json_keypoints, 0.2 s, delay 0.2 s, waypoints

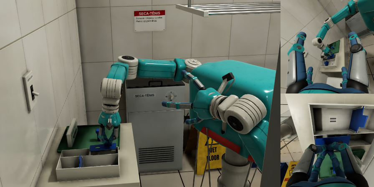R 551 -142 92, 11 -6 -99, 33 -94 9, 0, tips 0 -7 122, 10 0 119, 0 7 122, -7 0 122. L 421 156 334, -1 -99 -14, -100 0 3, 126, tips 0 73 123, 73 0 123, 0 -73 123, -73 0 123. Base. Camera 922 776 638, -46 -82 -34, -87 50 -2
{"right": {"points": [538.3, -135.3, 210.9, 547.9, -132.7, 90.8, 554.7, -151.9, 92.7], "thumb": [0.0, -6.8, 121.6], "index": [9.8, 0.0, 119.3], "middle": [0.0, 7.0, 121.8], "ring": [-7.3, 0.0, 122.1]}, "left": {"points": [421.8, 274.8, 350.5, 347.7, 156.2, 336.4, 493.7, 155.6, 331.6], "thumb": [0.0, 72.7, 123.1], "index": [72.8, 0.0, 123.1], "middle": [0.0, -72.8, 123.1], "ring": [-72.8, 0.0, 123.1]}, "base": [0.0, 0.0, 0.000]}

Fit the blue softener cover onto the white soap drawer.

{"right": {"points": [536.5, -134.4, 204.8, 546.2, -131.9, 84.9, 552.9, -150.7, 86.7], "thumb": [-2.0, 28.2, 84.6], "index": [-27.2, 1.0, 79.3], "middle": [-1.0, -35.0, 61.8], "ring": [35.4, 0.0, 60.7]}, "left": {"points": [421.2, 275.1, 350.7, 348.0, 156.0, 336.4, 494.0, 156.4, 331.8]}, "base": [-0.2, 0.0, 0.001]}
